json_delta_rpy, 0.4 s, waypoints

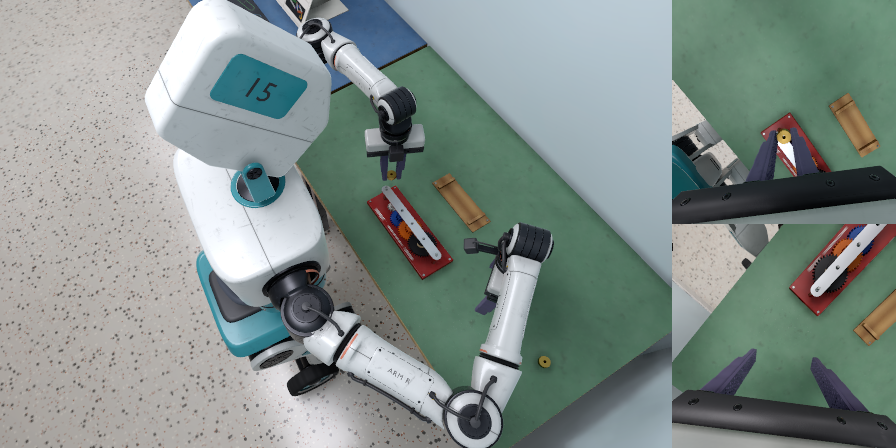R 437 -319 101, 0 1 -100, 78 62 0, 100. L 391 41 113, 1 0 -100, 92 -39 1, 25. Base. Camera 55 -450 1056, 14 41 -90, 89 -45 -7

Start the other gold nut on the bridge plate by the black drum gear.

{"right": {"position": {"x": 22.3, "y": -89.5, "z": 0.0}, "rotation": {"roll": -0.6, "pitch": -0.2, "yaw": 13.4}}, "left": {"position": {"x": -17.9, "y": -8.9, "z": -10.0}, "rotation": {"roll": -0.2, "pitch": 0.7, "yaw": 4.5}, "grip": 0.00}}
